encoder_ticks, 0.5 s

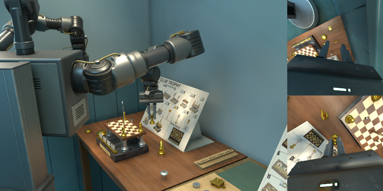R joints 111 54 -121 123 -74 5 143, 419 -368 159, -4 -1 -100, -22 98 0, 13. L joints 121 -4 -121 68 -71 40 75, 590 40 314, 1 0 -100, 100 7 1, 37. Torso joints 735. Base. Camera -868 -605 674, 93 20 -30, 19 -98 -4
3311,2661,677,3445,1206,2108,3678,13,3422,2001,675,2825,1240,2503,2902,37,735,0,0,2048

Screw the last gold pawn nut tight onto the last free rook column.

3321,2452,689,3407,1248,2190,3705,0,3423,2002,675,2825,1240,2504,2902,37,734,0,0,2048
